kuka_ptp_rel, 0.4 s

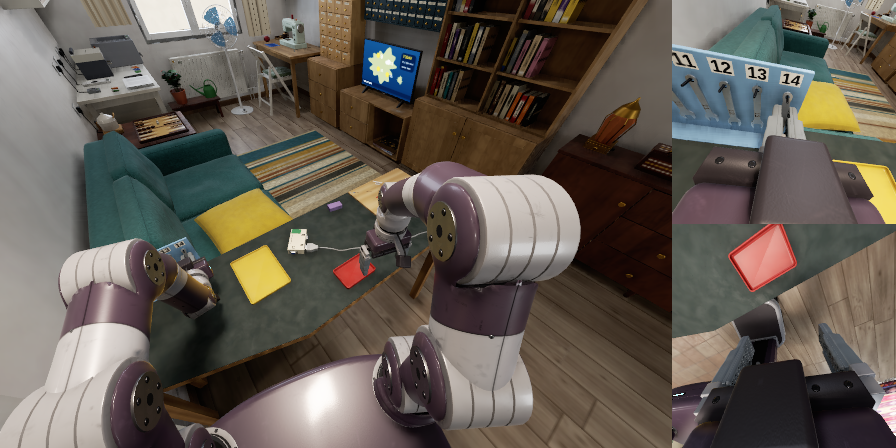R joints 17 -12 28 116 0 48 -17, 316 -266 183, 0 0 -100, 0 -100 0, 94. L joints 0 22 50 96 18 -59 -5, 579 251 104, 91 27 -31, 28 -96 -1, 9. Torso joints 601. Base. Camera 17 -28 718, 65 -24 -73, -34 -94 0

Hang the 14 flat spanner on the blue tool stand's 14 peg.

R: PTP_REL {A1 0.00, A2 -0.06, A3 0.00, A4 0.05, A5 0.00, A6 0.00, A7 -0.01}
L: PTP_REL {A1 0.06, A2 0.73, A3 -0.11, A4 -0.81, A5 0.27, A6 -0.02, A7 0.06}
L: GRIP(25.9)
